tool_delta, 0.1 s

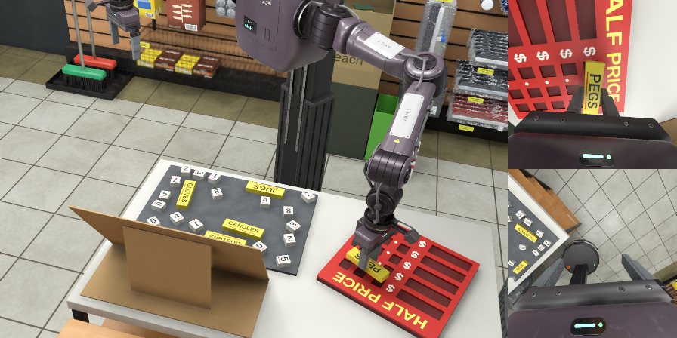R -335 753 1501, 0 100 0, -63 0 77, 110. L 327 1016 944, 0 100 1, -73 0 -68, 31. Base. Camera 1084, 3 62 78, 100 -5 0

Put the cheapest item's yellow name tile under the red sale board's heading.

R500500500500500500500 L560490500500501491490 B500500500
